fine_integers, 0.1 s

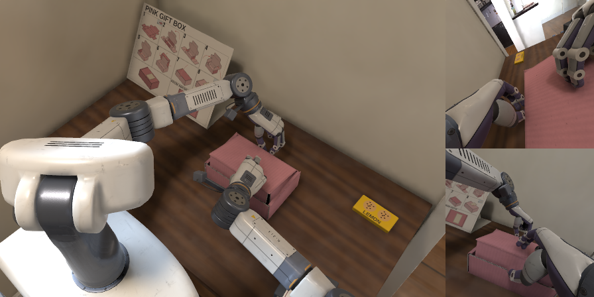R 516 132 871, 31 42 -85, 94 3 35, 54, tips 15 13 124, 24 81 126, 6 83 125, -10 40 69, -22 39 59. L 663 149 827, -13 -15 -98, -37 93 -9, 5, tips 15 -36 125, 24 -57 125, 6 -57 125, -10 -40 66, -21 -39 60. Base. Camera -14 -301 1866, 45 42 -79, 67 -74 -1
51627,13188,87089,-19836,-22137,-8291,5356,1466,1328,12447,2386,8089,12551,638,8278,12520,-1005,4011,6881,-2167,3942,5927,66290,14908,82707,5466,-29257,1817,544,1544,-3625,12452,2429,-5669,12456,584,-5669,12547,-976,-4037,6598,-2150,-3885,5959,0,0,0

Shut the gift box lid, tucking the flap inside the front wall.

50670,13143,85233,-19799,-21510,-6796,6108,1466,828,12447,2386,8428,12547,638,8578,12520,-1005,4009,6735,-2130,3946,5874,66210,14914,82693,5452,-29243,1825,546,1632,-3627,12451,2329,-5569,12456,582,-5663,12549,-1057,-4040,6612,-2100,-3938,5909,0,0,2
